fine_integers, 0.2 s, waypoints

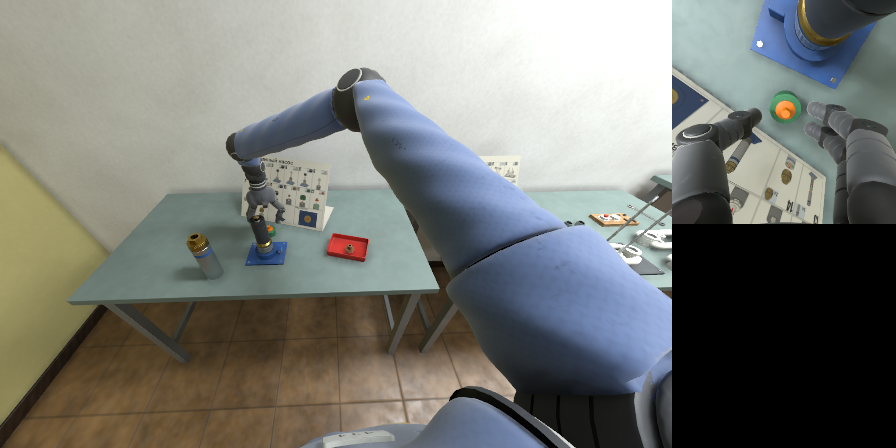R 926 54 70, 0 0 -100, -11 99 0, 58, tips 0 -41 176, 15 40 178, -15 40 178. Base. Head -16 41. Camera 138 -25 705, 72 -21 -66, -28 -96 0
92554,5360,7023,1696,-31320,19,5837,0,-4121,17636,1517,3965,17828,-1517,3965,17807,0,0,0,-2812,7162

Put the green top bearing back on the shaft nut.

92596,5305,2866,1689,-31350,15,4408,0,-3345,17641,1517,3201,17831,-1517,3201,17811,-1,-4,-4,-2784,7166
